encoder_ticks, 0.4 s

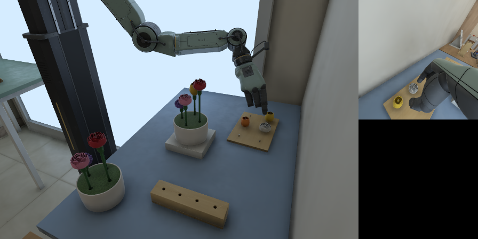R joints -16 27 66 -38 -75 97, 753 64 99, 32 10 -94, 33 -94 1, 32, tips 19 21 148, 20 92 150, 8 53 89, -13 48 79. Torso joints 732. Camera 802 -736 525, -37 76 -53, 91 41 -5
1872,2358,2804,1621,1194,3148,32,19,21,148,20,92,150,8,53,89,-13,48,79,732

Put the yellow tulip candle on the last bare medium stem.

1840,2366,2770,1614,1205,3186,33,19,20,148,20,92,150,8,53,89,-13,48,80,732
